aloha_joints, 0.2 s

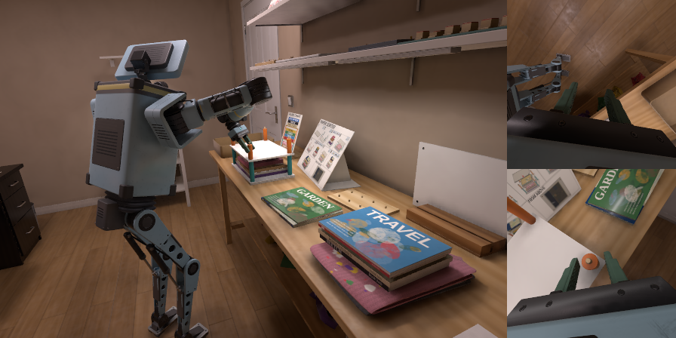R joints 130 44 -121 128 80 -102 158, 393 -309 187, 12 -57 -81, -98 -21 0, 46. L joints 106 66 -65 126 104 -107 -29, 361 299 292, 0 -2 -100, 100 -2 0, 50. Torso joints 469. Base. Camera -669 -1200 535, 73 61 -31, 62 -78 -7
[1.854, 1.156, -1.140, 2.206, 1.811, -1.875, -0.506, 0.46, 2.261, 0.773, -2.109, 2.231, 1.389, -1.773, 2.758, 0.42, 0.469, 0.000, 0.000, 0.000]

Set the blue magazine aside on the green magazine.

[1.865, 1.131, -1.137, 2.199, 1.820, -1.885, -0.485, 0.28, 2.267, 0.751, -2.088, 2.233, 1.419, -1.786, 2.775, 0.42, 0.469, 0.000, 0.000, 0.000]
